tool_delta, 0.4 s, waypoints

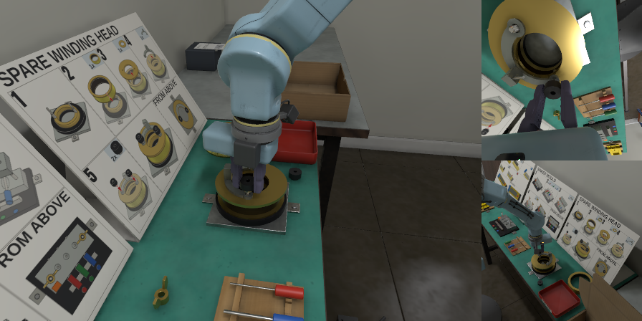R 21 309 392, 0 100 0, 91 0 -41, 24. Camera 1171, 0 56 83, 100 1 0

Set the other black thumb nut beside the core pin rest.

R506498500500500442476
